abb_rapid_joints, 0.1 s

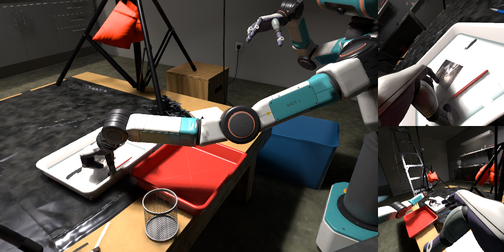R joints 78 44 -22 135 -89 67 -124, 480 -19 349, -27 72 -64, 83 51 22, 93, tips 15 -10 122, 21 103 119, 4 105 123, -13 105 119, -28 101 98. L joints 81 40 -6 34 44 -60 -35, 764 574 13, 0 7 -100, -100 1 1, 34, tips 15 -11 113, 15 -84 114, 6 -37 87, -9 -31 79, -18 -32 71. Torso joints 19. Camera 158 1019 558, 47 -74 -48, -85 -53 0
T_ROB_R: MoveAbsJ [78.0,44.0,-22.3,134.8,-88.9,67.4,-123.9], vmax, fine, tool0;
T_ROB_R: g_MoveTo 93.1;
T_ROB_R: Set_thumb [14.8,-9.7,122.0];
T_ROB_R: Set_index [21.3,103.4,119.1];
T_ROB_R: Set_middle [3.9,105.1,122.9];
T_ROB_R: Set_ring [-12.6,105.4,119.5];
T_ROB_R: Set_little [-28.4,101.5,98.4];
T_ROB_L: MoveAbsJ [81.0,39.5,-6.1,34.3,43.8,-60.0,-34.7], vmax, fine, tool0;
T_ROB_L: g_MoveTo 33.6;
T_ROB_L: Set_thumb [15.4,-11.5,112.9];
T_ROB_L: Set_index [15.4,-83.5,113.6];
T_ROB_L: Set_middle [6.2,-36.6,87.1];
T_ROB_L: Set_ring [-8.7,-31.3,78.6];
T_ROB_L: Set_little [-18.5,-32.1,70.6];
Set_torso [19.1];

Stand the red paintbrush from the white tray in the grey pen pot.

T_ROB_L: MoveAbsJ [81.1,39.4,-6.0,33.4,43.9,-59.3,-35.3], vmax, fine, tool0;
T_ROB_L: g_MoveTo 21.4;
T_ROB_L: Set_thumb [16.4,-20.5,104.9];
T_ROB_L: Set_index [16.4,-73.5,105.6];
T_ROB_L: Set_middle [6.7,-36.0,86.4];
T_ROB_L: Set_ring [-8.8,-30.5,78.0];
T_ROB_L: Set_little [-18.1,-32.3,71.1];
